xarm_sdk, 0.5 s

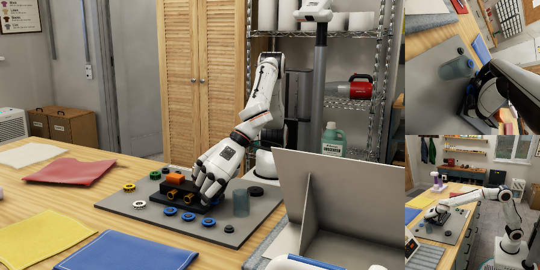R 727 38 31, 0 -42 -91, 100 -1 1, 19, tips 24 39 154, 24 96 156, 9 62 106, -14 58 94, -30 55 85. Base. Camera 1719 571 578, -84 -47 -29, -48 88 -2
arm.set_servo_cartesian([727.5, 38.1, 31.0, 179.7, 24.6, 89.0])
arm.set_gripper_position(119)
arm.move_thumb(23.8, 38.6, 154.4)
arm.move_index(24.0, 96.5, 155.8)
arm.move_middle(8.7, 61.5, 105.6)
arm.move_ring(-13.9, 57.6, 93.6)
arm.move_little(-30.1, 55.5, 85.0)
base.move(0.0, 0.0, 0.0)

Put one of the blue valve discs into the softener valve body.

arm.set_servo_cartesian([727.0, 37.9, 29.0, 180.0, 24.7, 89.2])
arm.set_gripper_position(84)
arm.move_thumb(24.2, 41.7, 154.2)
arm.move_index(24.7, 89.4, 155.9)
arm.move_middle(8.7, 61.5, 103.6)
arm.move_ring(-14.0, 57.6, 92.2)
arm.move_little(-30.1, 55.5, 83.0)
